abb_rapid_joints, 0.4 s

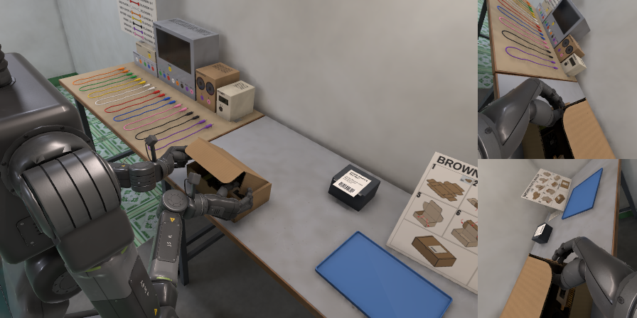R joints 2 16 -46 109 -57 -70 172, 456 -106 910, 93 34 -15, 29 -92 -25, 26, tips 15 27 125, 24 67 125, 6 69 125, -9 39 63, -21 39 59. L joints 6 18 -51 109 -56 -74 172, 458 109 912, 93 -34 -17, -30 -93 22, 0, tips 14 -38 124, 23 -50 124, 6 -53 125, -11 -43 56, -22 -42 51. Torso joints 365. Base. Camera -44 -578 1555, 56 55 -61, 73 -68 6
T_ROB_R: MoveAbsJ [1.9,16.4,-46.0,109.0,-57.3,-69.5,171.8], vmax, fine, tool0;
T_ROB_R: g_MoveTo 25.9;
T_ROB_R: Set_thumb [15.1,27.4,124.7];
T_ROB_R: Set_index [23.9,67.4,125.3];
T_ROB_R: Set_middle [6.3,69.2,125.0];
T_ROB_R: Set_ring [-9.5,39.5,62.6];
T_ROB_R: Set_little [-21.0,38.5,59.0];
T_ROB_L: MoveAbsJ [6.2,18.4,-51.2,108.6,-55.8,-74.2,171.7], vmax, fine, tool0;
T_ROB_L: g_MoveTo 0.0;
T_ROB_L: Set_thumb [13.7,-38.2,123.8];
T_ROB_L: Set_index [23.2,-50.3,124.3];
T_ROB_L: Set_middle [6.2,-53.4,125.0];
T_ROB_L: Set_ring [-10.5,-43.0,55.6];
T_ROB_L: Set_little [-22.1,-41.8,50.8];
Set_torso [365.1];
Set_base [0.0,0.0,0.0];

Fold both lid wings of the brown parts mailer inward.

T_ROB_R: MoveAbsJ [-6.2,13.8,-42.2,114.2,-62.2,-66.2,168.0], vmax, fine, tool0;
T_ROB_R: g_MoveTo 23.8;
T_ROB_R: Set_thumb [15.4,27.6,124.8];
T_ROB_R: Set_index [24.2,65.9,125.6];
T_ROB_R: Set_middle [6.0,66.8,125.8];
T_ROB_R: Set_ring [-10.5,40.5,66.6];
T_ROB_R: Set_little [-21.0,39.5,64.0];
T_ROB_L: MoveAbsJ [6.1,19.2,-51.3,109.1,-55.0,-73.0,172.0], vmax, fine, tool0;
T_ROB_L: Set_thumb [19.6,-78.2,100.7];
T_ROB_L: Set_index [22.2,-44.3,121.3];
T_ROB_L: Set_middle [4.5,-28.3,109.0];
T_ROB_L: Set_ring [-10.7,-43.2,55.2];
T_ROB_L: Set_little [-21.7,-41.8,50.8];
Set_base [0.1,0.0,0.0];
